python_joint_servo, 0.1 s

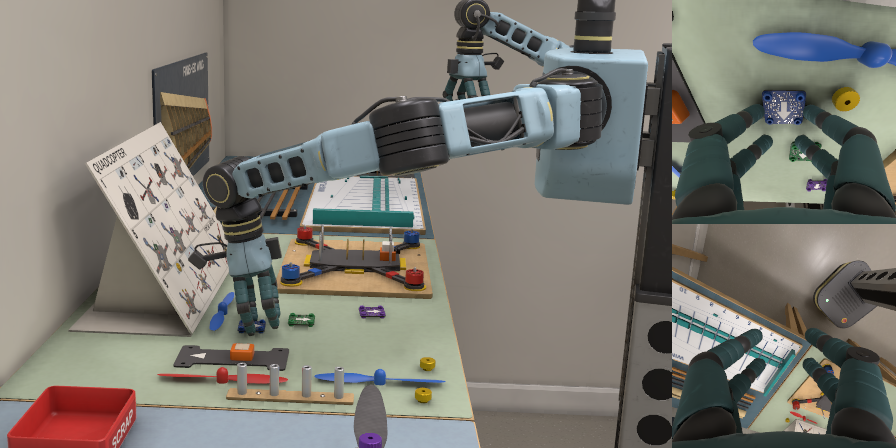R joints 118 98 -92 120 -80 114 70, 325 -423 254, 0 0 -100, -70 71 0, 42, tips 19 -29 131, 19 29 131, -19 29 131, -19 -29 131. L joints 86 53 -106 72 -79 81 -54, 498 356 19, -19 -7 -98, 33 -94 0, 38, tips 18 27 131, 19 -27 131, -19 -20 130, -19 20 130. Torso joints 723. Base. Camera 9 1534 509, 29 -92 -26, -95 -31 2
right.servo_j([2.063, 1.714, -1.604, 2.103, -1.393, 1.992, 1.221])
right.gripper.move(0.042)
right.move_thumb(0.019, -0.029, 0.131)
right.move_index(0.019, 0.029, 0.131)
right.move_middle(-0.019, 0.029, 0.131)
right.move_ring(-0.019, -0.029, 0.131)
left.servo_j([1.500, 0.919, -1.843, 1.252, -1.381, 1.409, -0.939])
left.gripper.move(0.038)
left.move_thumb(0.018, 0.027, 0.131)
left.move_index(0.019, -0.027, 0.131)
left.move_middle(-0.019, -0.020, 0.130)
left.move_ring(-0.019, 0.020, 0.130)
torso.move(0.723)
base.move(0.000, 0.000, 0.000)

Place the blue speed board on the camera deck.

right.move_thumb(0.019, -0.030, 0.131)
left.servo_j([1.512, 0.924, -1.839, 1.261, -1.377, 1.425, -0.935])
left.gripper.move(0.023)
left.move_thumb(0.018, 0.022, 0.130)
left.move_index(0.019, -0.019, 0.129)
left.move_middle(-0.019, -0.019, 0.129)
